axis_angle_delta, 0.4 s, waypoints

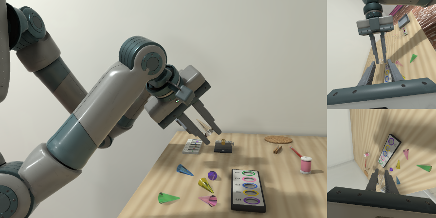R 677 121 150, 38 64 -67, -70 -27 -66, 23. L 638 157 172, 62 -69 -36, -70 -28 -66, 46. Camera 791 -621 336, -28 94 -17, 96 29 -1

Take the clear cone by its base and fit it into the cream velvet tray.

right position: 0.0 -0.1 0.0; rotation: 0.98 -0.21 0.08 0.3; gripper: 0.0
left position: 1.8 -1.9 -1.0; rotation: -0.82 -0.31 -0.48 0.8
